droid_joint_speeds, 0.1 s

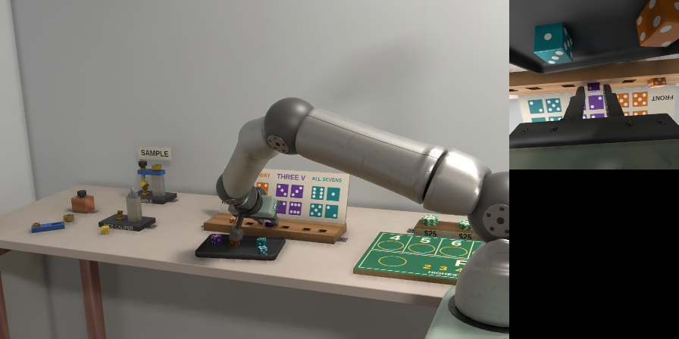R joints 5 69 -36 69 -32 34 -80, 633 -445 839, 0 -80 -59, 100 0 0, 28. Torso joints 499. Base. Camera -42 1052 1374, 41 -88 -24, -91 -41 -5

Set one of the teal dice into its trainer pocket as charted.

[-0.14, -0.20, 0.00, 0.25, -0.03, -0.03, 0.00, 0.74, 0.000, 0.000, 0.000, 0.00]
